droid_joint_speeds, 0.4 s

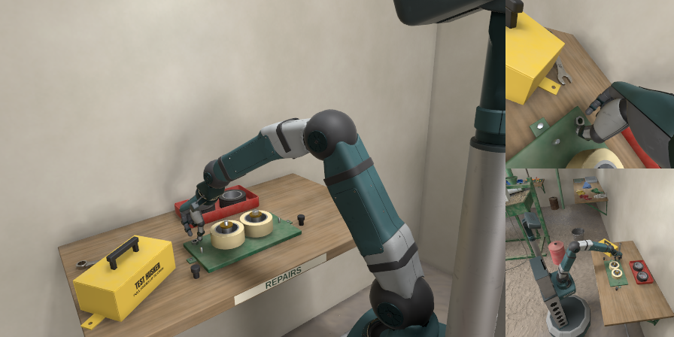R joints 6 20 99 24 0, 653 -51 896, 0 0 -100, 99 -11 0, 15, tips 16 26 124, 15 68 126, 6 44 74. Torso joints 456. Base. Camera -68 630 1434, 55 -76 -34, -82 -56 -7

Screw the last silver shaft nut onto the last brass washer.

[-0.01, 0.04, 0.05, -0.09, 0.00, 0.85, 0.000, 0.000, 0.000, 0.000, 0.000, 0.000, 0.000, 0.000, 0.000, 0.000, 0.000, 0.000, 0.000]
